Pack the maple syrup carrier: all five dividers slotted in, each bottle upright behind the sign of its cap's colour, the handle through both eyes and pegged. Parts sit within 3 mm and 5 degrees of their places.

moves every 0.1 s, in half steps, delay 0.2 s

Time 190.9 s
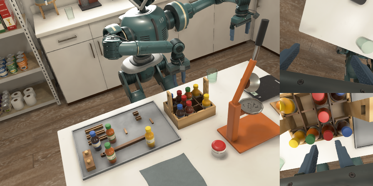C537 R520698516500600500407500463039e448627499 L623683594500600500414499449110e608645666

R399502456
R402502456
R404502455
R404502452
R402502450e402522531
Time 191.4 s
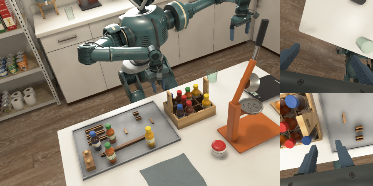C537 R493698505501600501407501463039e419631501 L623683594500600499414499449110e608645666

R404502449
R405500448
R407502443
R407502443
R407502441
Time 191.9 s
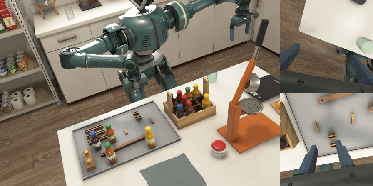C537 R467699491501600501407501463039e394639511 L623683594500600500414499449110e608645666

R409502439
R411504440
R414506440
R425522446
R438538454
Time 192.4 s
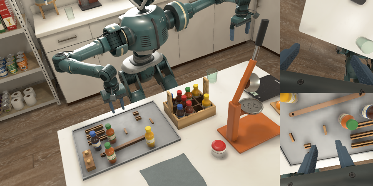C537 R443699475501600501407501463039e382648521 L623683594500600499414500449110e608645666

R458538468
R474532480
R489518491
hold
hold
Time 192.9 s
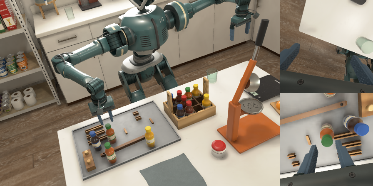C537 R432708468501600501407501463039e381650523 L623683594500600500414500449110e608645666

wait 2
R500514500
R500528500
R500534500
R500532500
R500520500
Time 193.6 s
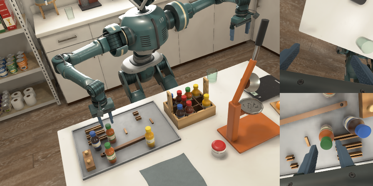C537 R432712468501600500407501463039e381651523 L623683594500600500414500449110e608645666

hold
hold
R500498500499502499461
hold
R500500500500500500500
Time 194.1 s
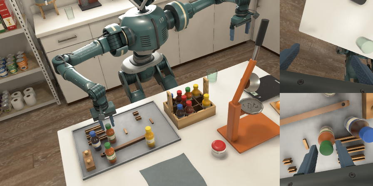C537 R432715468501600500407501463039e381651523 L623683594500600500414500449110e608645666

hold
hold
hold
R500498500
R508486501
R523470501
